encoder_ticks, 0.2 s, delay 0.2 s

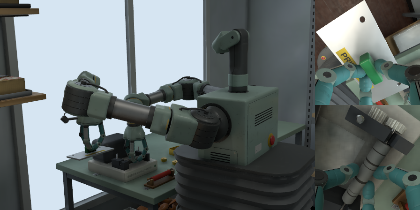R joints 94 18 -100 89 -116 98 46, 524 -52 69, 0 0 -100, -99 11 0, 20, tips 0 -22 146, 13 10 144, -13 10 145. L joints 111 40 -103 97 -108 108 15, 510 216 196, 0 0 -100, 99 -11 0, 10, tips 0 19 146, 6 -7 142, -7 -7 142. Torso joints 305. Base. Camera -576 1279 658, 58 -79 -20, -81 -59 -3
3113,2252,914,3056,724,3160,2577,20,0,-22,146,13,10,144,-13,10,145,3314,2502,877,3154,815,3272,2217,10,0,19,146,6,-7,142,-7,-7,142,305,0,0,2048

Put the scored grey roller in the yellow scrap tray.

3149,2257,924,3063,744,3191,2573,1,0,-9,141,2,2,138,-1,1,138,3315,2502,877,3155,815,3272,2217,0,0,4,139,-2,1,137,1,1,136,305,0,0,2048
